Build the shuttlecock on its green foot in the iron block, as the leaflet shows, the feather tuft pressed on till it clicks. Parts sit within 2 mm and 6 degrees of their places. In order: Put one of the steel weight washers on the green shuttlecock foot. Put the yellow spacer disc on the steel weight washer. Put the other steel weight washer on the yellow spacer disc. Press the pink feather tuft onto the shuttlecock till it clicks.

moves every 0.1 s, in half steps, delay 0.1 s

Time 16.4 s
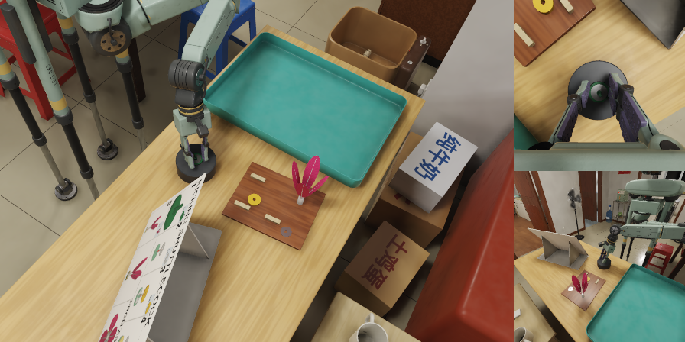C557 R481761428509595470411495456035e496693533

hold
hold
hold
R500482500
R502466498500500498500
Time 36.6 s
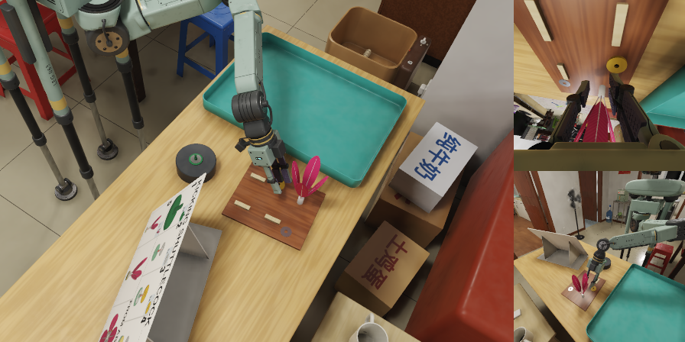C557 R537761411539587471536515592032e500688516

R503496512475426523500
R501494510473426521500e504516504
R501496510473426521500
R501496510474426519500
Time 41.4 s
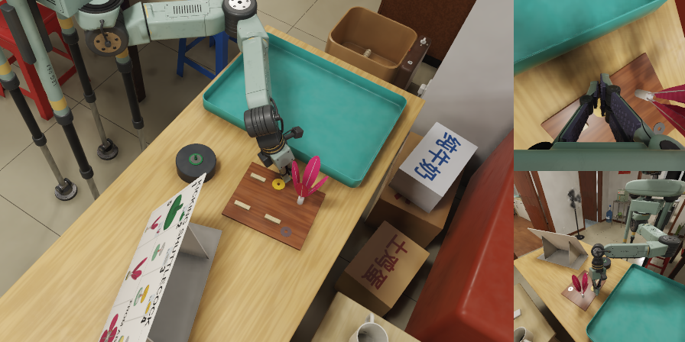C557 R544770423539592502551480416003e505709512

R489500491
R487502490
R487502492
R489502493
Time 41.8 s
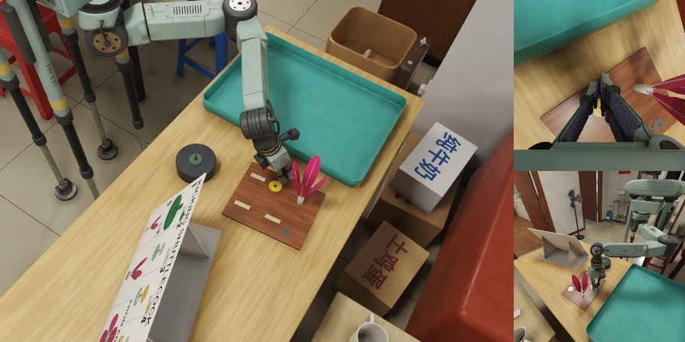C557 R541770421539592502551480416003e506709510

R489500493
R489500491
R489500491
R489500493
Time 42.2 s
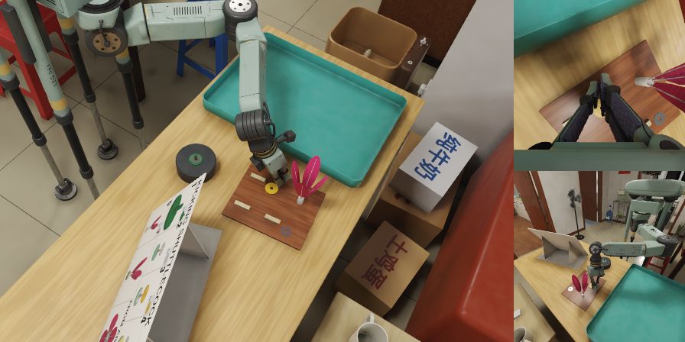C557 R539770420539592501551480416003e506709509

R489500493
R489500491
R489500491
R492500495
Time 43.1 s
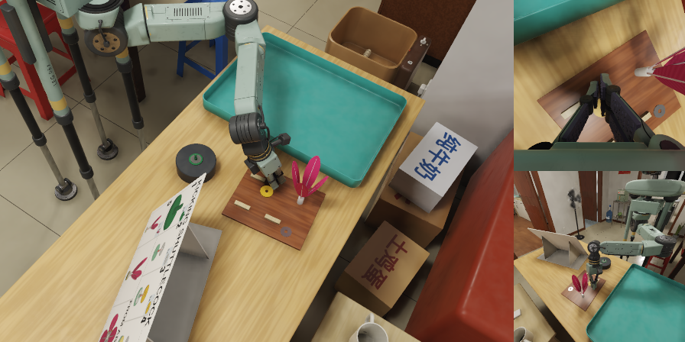C557 R536770418539592502551480416003e506709507

R494478519506514503500
R490484531511530505512
R485488528519550510500
R480490520525566513524
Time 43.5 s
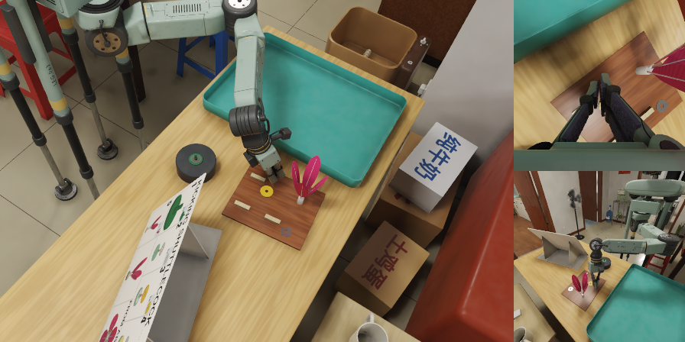C557 R535766421537593501542484411003e505706511

R477492507524574515500
R478494500524576515524
R479494494523576515500
R479496490521578512513
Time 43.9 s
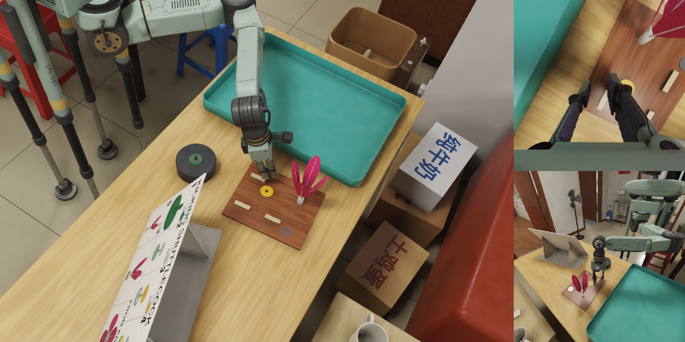C557 R530764424529596501494503400033e504703513

R483496488519578512500
R486496484517580514500
R492496481515578514500
R496498479513578513500
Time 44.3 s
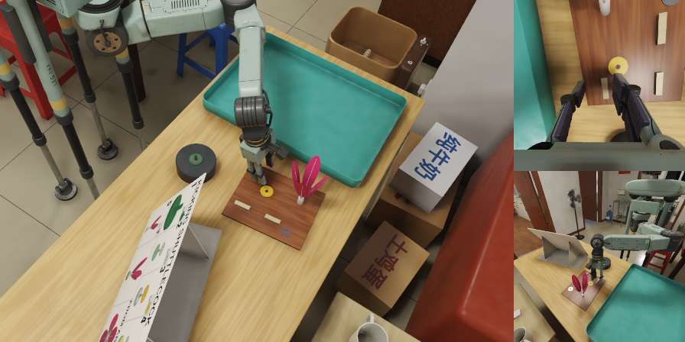C557 R526763421520598501440512421046e505701511

R502498480511580513500
R506498481509580513500
R510500479507580513500
R513502477507578513500e505520470
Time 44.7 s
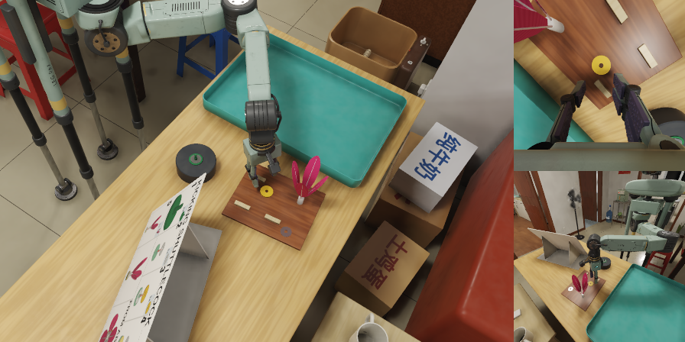C557 R526763417510599500406510467046e506702506

R512504479505568511500
R510506481501556508500
R508508485499540506500
R507510489500526504500
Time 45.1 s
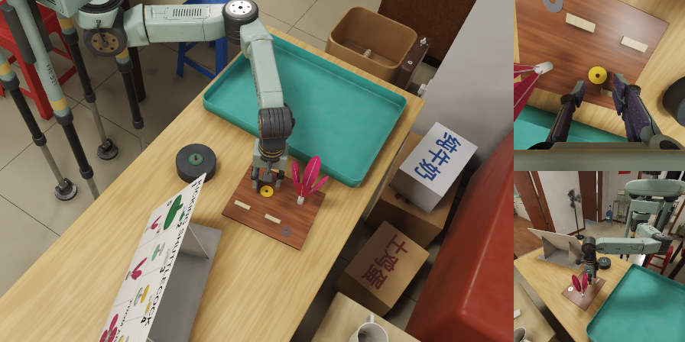C557 R529763413502600500401502516046e506706500

R505508494500512500500
hold
hold
hold
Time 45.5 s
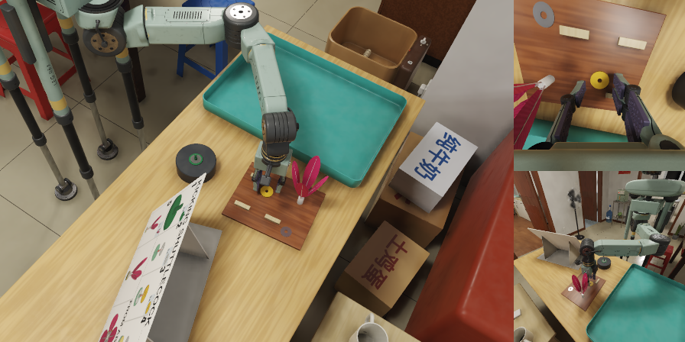C557 R530765411500600500404500528046e507707499

hold
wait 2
R498506500
R498514498
R498520498
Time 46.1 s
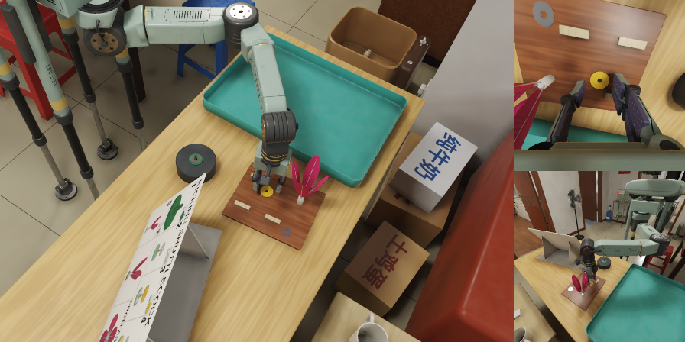C557 R530765411501600500404501527046e507707499

R500520500
R500518500
R500516500
R498512500
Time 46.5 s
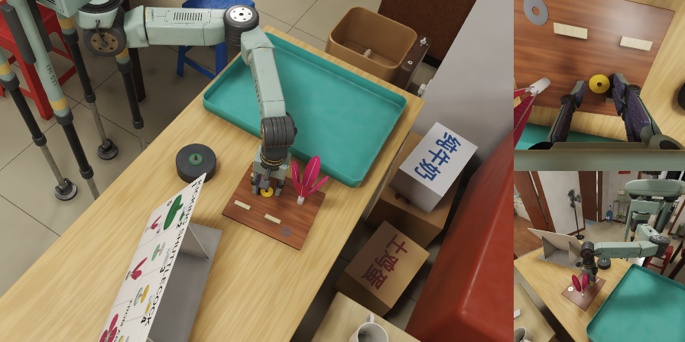C557 R530769411501600500404501527046e507709499

R500506500
R500502500
R500500500500500500486
hold
R500500500
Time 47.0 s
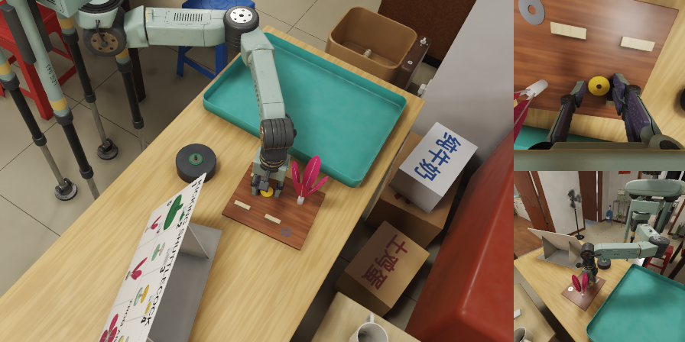C557 R529771411501600500404501527045e507710499

hold
hold
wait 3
R500488500
R500474500
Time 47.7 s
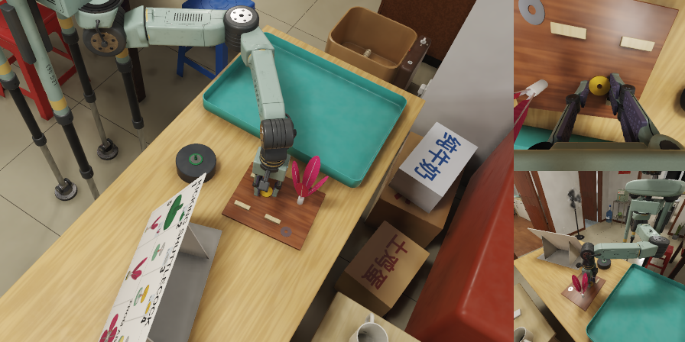C557 R529771411501600500404501527034e507710499

R498458502495500493500
R492454503489500487500
R475460507482500480500
R458470513479502475500
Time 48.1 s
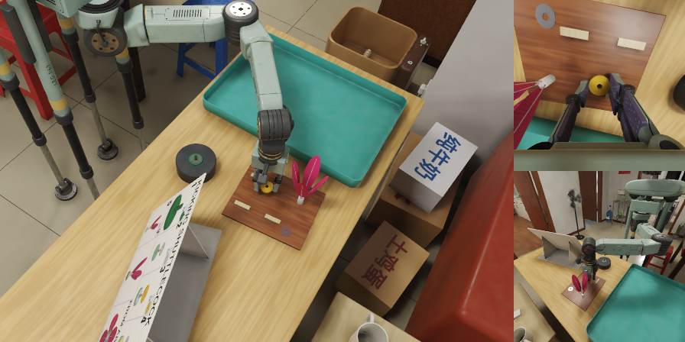C557 R529763411505600496404506527034e506706502

R448478518477502473500
R446482518477500475500
R435482521478500477500e483498564
R424482528484500482500e484498555
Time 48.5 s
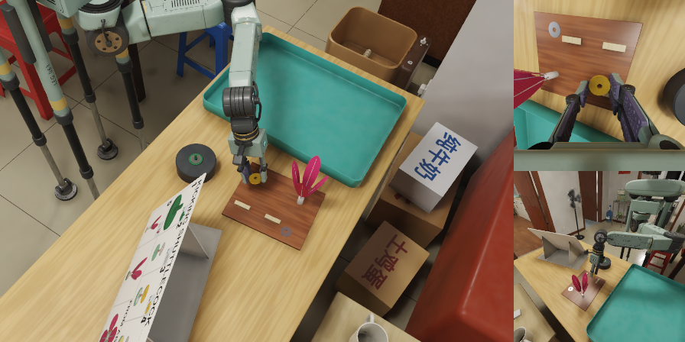C557 R519758415524595480407528525034e504703517

R412482532495500493500e488490531
R410484532507500509500
R418488529518500520500
R431490526523500527500
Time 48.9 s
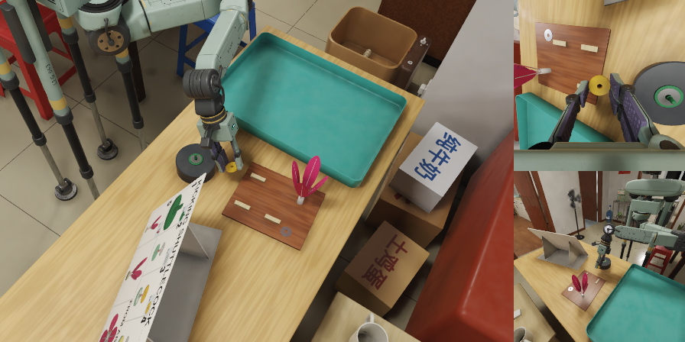C557 R501754421529592475409535523034e501701525

R437494523525500529500
R443496522525500529500
R448500518521500527500
R452502517518500520500
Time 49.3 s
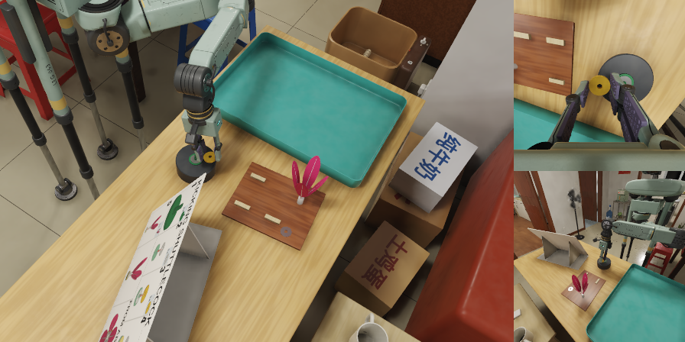C557 R488753426512599490405515527034e502698520

R464508512513500513500
R475512509507500509500
R487510505504500504500
hold
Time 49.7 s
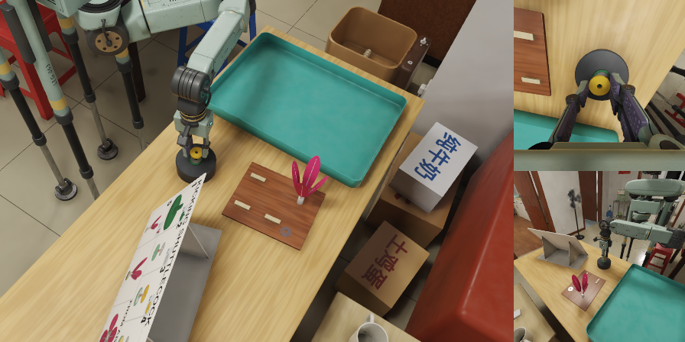C557 R480754429502600499404502528034e503698517

hold
R500500500
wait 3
R500502500
R500504498498500500500
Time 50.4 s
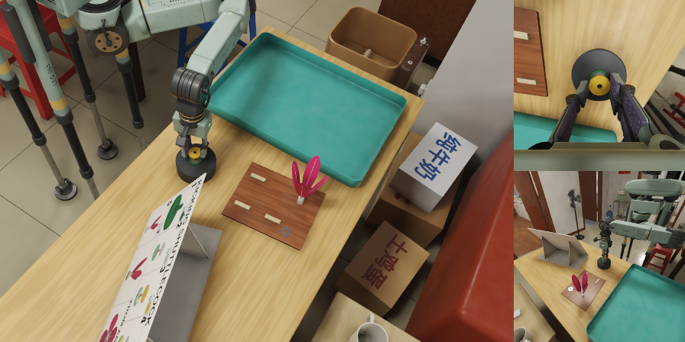C557 R480755429501600500404501528034e503698516

R502508498
R502510500
R500512500
R498512500
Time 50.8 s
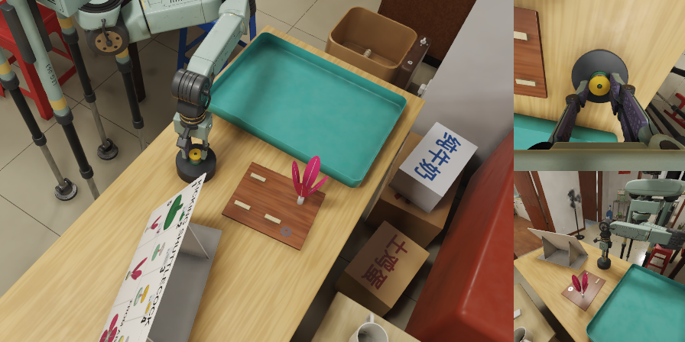C557 R480756429501600499404501528034e503699517

R500512500
R500512500
R500512500
R500512500
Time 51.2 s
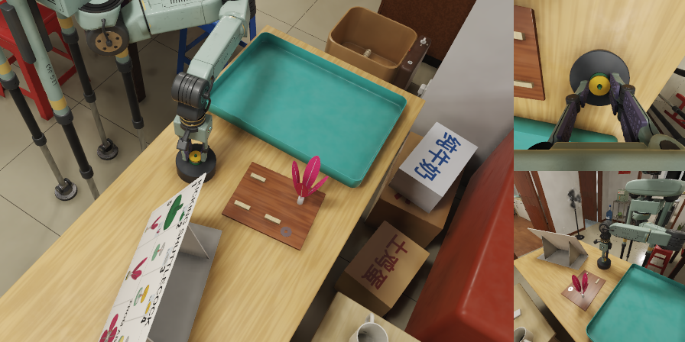C557 R480759429501600499404501528034e503700517

R500510500
R500510500
R500498500
hold
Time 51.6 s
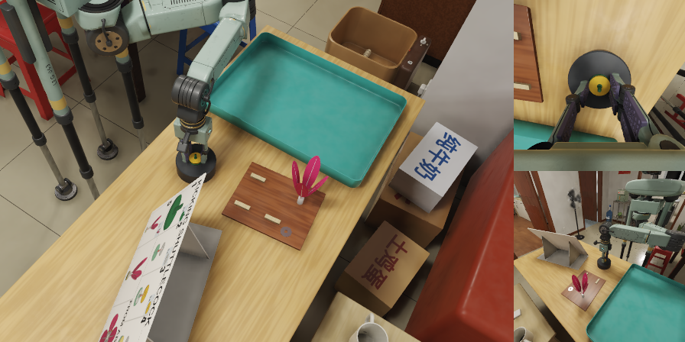C557 R480761429501600499404501528034e504701517

hold
hold
hold
hold
R498500500500500500512
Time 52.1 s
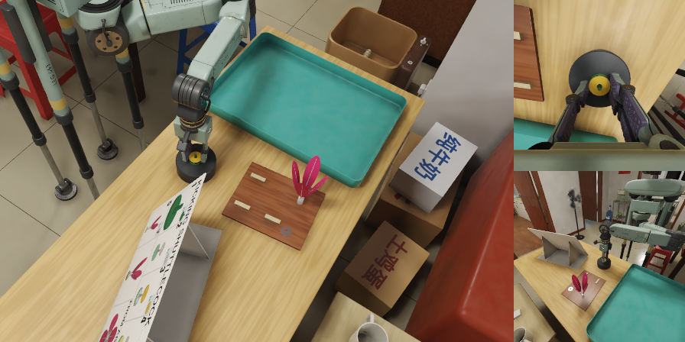C557 R480760429501600499404502528034e503701517

hold
R500500500
hold
hold
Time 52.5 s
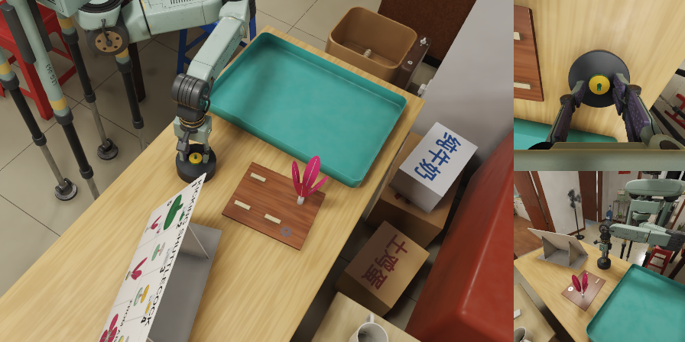C557 R480760429501600499404502528046e503701517

hold
R500482500
R502464500498502500500
R513448495494506495500
R529448489491510489488
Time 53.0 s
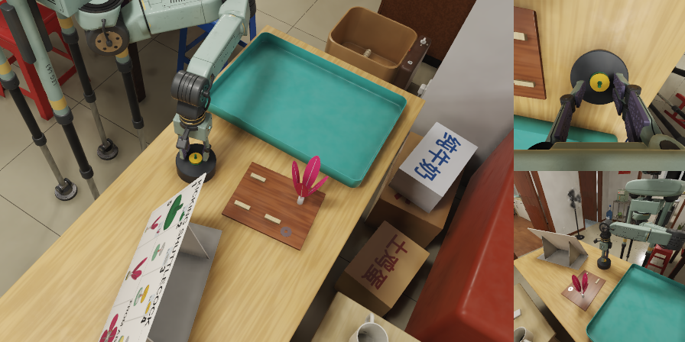C557 R480756429502600499404502528046e503699517

R557464480484518480500
R580482473479522473476
R588494470477526469500
R586498469480528467477
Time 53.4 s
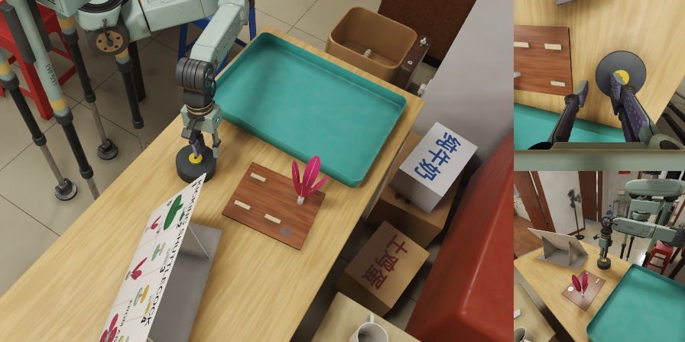C557 R490748425513598487409517538033e502697521

R586500465482530464500
R585502461486530464491
R584506451494532467500
R579508442503534472500
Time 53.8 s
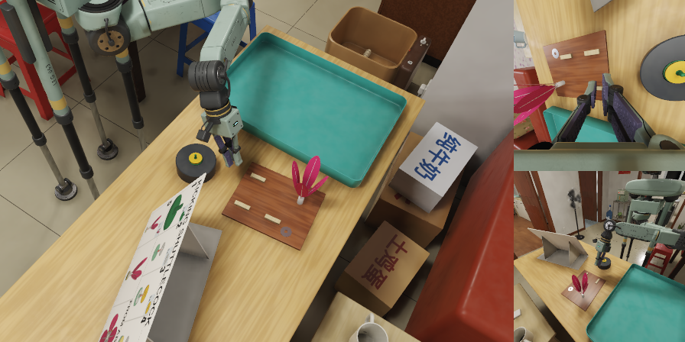C557 R508748418531590471426543552007e501701525

R568512433513534477500
R559514426520532482500
R545516419527530491500
R534518417534530500500e514490377
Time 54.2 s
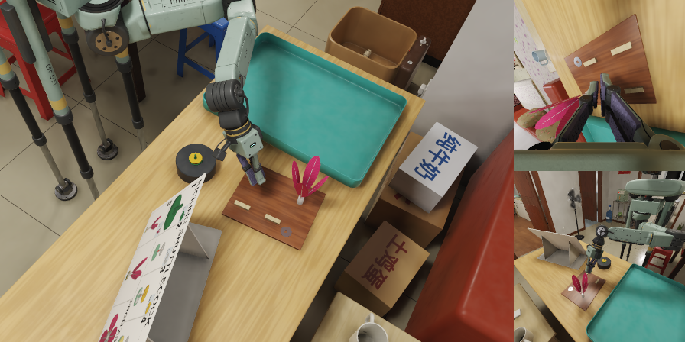C557 R523750405538587469448548571003e504699514

R526520414538528506500
R525522420539526510500
R533522425539524514500
R541524436538522516500
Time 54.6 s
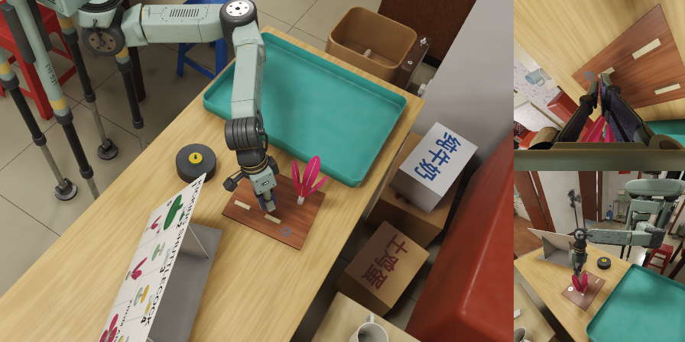C557 R530754388530594486463525590003e505698486

R557526458534520516500
R569524482528518515500
R574524502519512510500
R571526514
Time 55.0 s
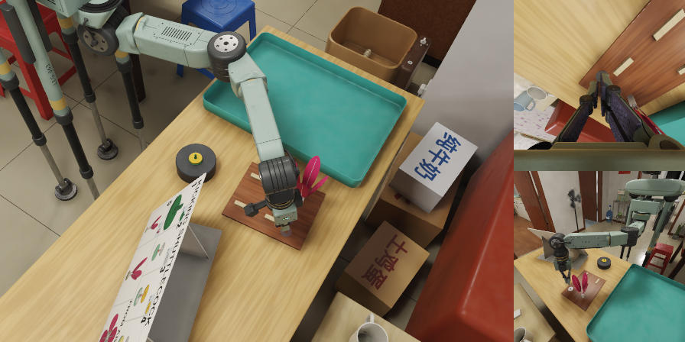C557 R541759379517598507475498597003e498701459

R557526514502502498500
R537524510
R518518504
hold
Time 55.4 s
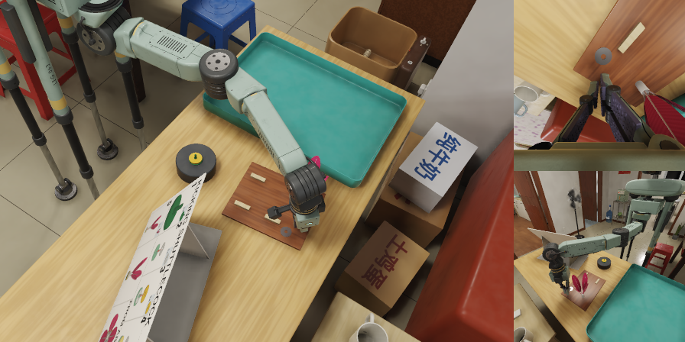C557 R552764381515598510478493597003e495706451

hold
hold
hold
hold
hold
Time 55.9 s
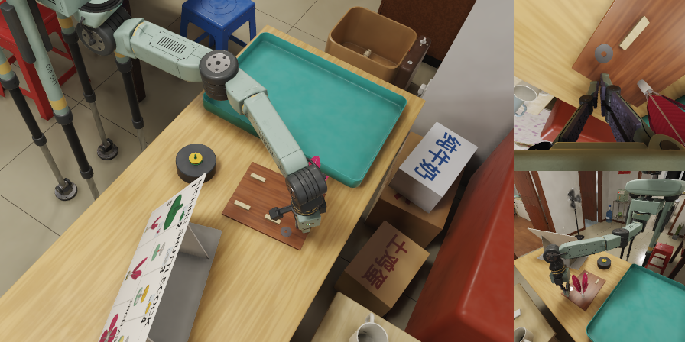C557 R553765381516598510478493597003e495706451

R498508500
R498518500
R498524500
R498524500500500502500
R498516500
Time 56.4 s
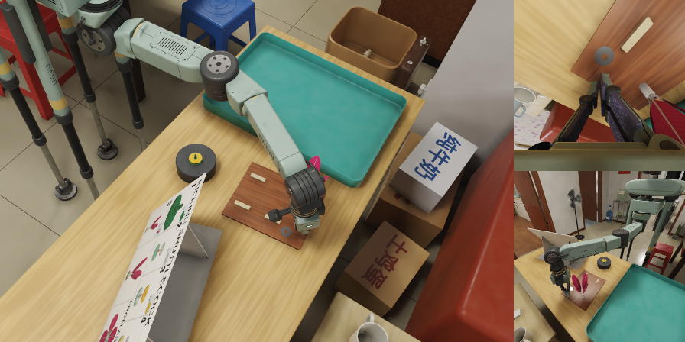C557 R553768381516598510478493597003e495708452

R496510500
R492506499
R490504499
R488504499
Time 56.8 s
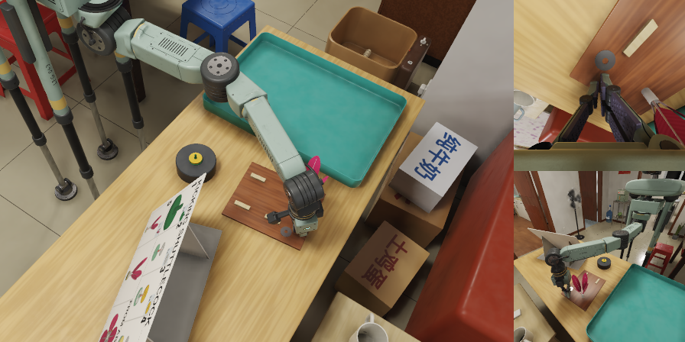C557 R552771381515598510478493597003e496709452

R486504496
R484504496
R484504496
R486504498
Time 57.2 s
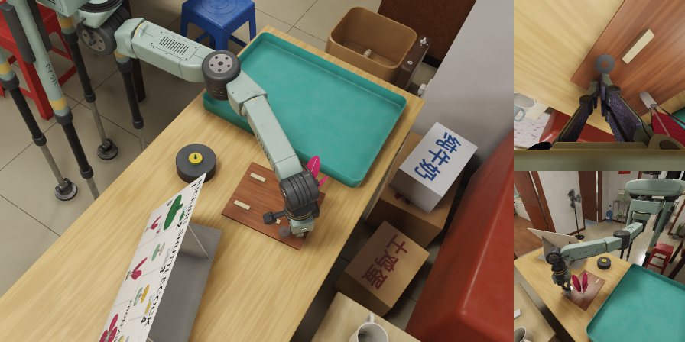C557 R549771380515598510478493597003e496708453

R486504496
R486504496
R486504496
R486504498
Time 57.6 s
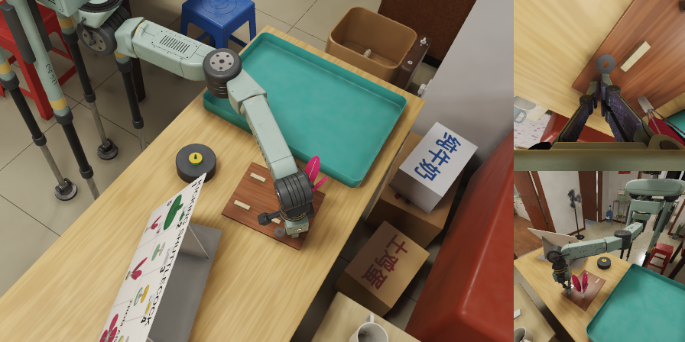C557 R546771380515598510478493597003e497708455

R486504496
R486504496
R486504496
hold
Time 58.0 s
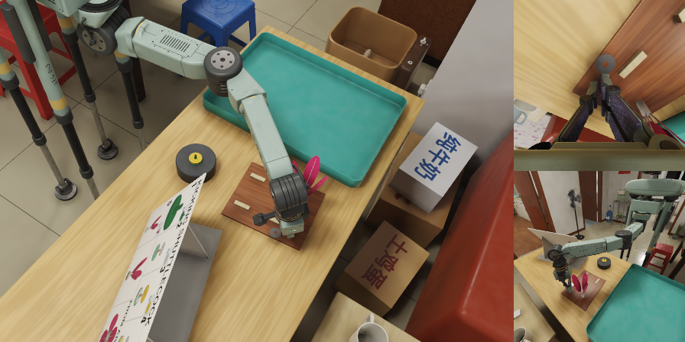C557 R543771379515598510478493597003e497708456

hold
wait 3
R500502502500498500500
R500502504500496500500
R496504502500496500500
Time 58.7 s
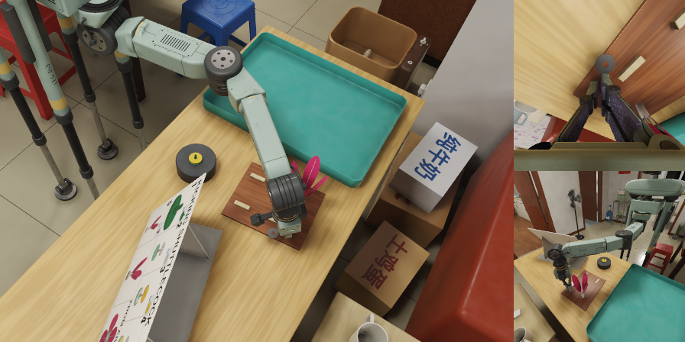C557 R542771379515598510478493597003e498707456

R492502499
R488504497
R488504497
R488504497
